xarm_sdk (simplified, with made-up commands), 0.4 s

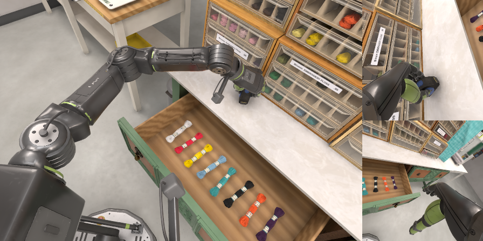R 426 10 448, 0 0 -100, 100 0 0, 96, tips 15 -12 123, 21 106 124, 4 106 125, -13 107 122, -28 104 102. L 549 541 315, 10 46 -88, -97 22 0, 26, tips 17 -28 124, 20 -69 126, 4 -68 125, -13 -67 122, -27 -64 109. Camera 354 13 892, -3 56 -83, 100 8 2
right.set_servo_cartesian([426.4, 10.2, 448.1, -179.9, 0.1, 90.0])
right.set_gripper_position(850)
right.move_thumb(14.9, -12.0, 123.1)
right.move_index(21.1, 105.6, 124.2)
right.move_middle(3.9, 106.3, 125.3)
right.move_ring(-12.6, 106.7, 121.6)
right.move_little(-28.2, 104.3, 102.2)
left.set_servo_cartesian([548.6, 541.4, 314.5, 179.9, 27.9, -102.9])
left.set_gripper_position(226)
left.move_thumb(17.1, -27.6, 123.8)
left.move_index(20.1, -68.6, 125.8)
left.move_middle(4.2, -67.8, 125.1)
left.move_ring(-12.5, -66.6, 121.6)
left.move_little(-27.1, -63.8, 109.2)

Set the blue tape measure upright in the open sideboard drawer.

right.set_servo_cartesian([426.2, 9.8, 448.3, -179.9, 0.1, 90.0])
left.set_servo_cartesian([521.8, 500.0, 342.1, 180.1, 28.0, -120.8])
left.set_gripper_position(98)
left.move_thumb(17.2, -61.5, 108.8)
left.move_index(19.8, -45.2, 118.2)
left.move_middle(4.7, -56.8, 121.1)
left.move_ring(-11.9, -60.9, 120.3)
left.move_little(-27.0, -63.7, 109.2)
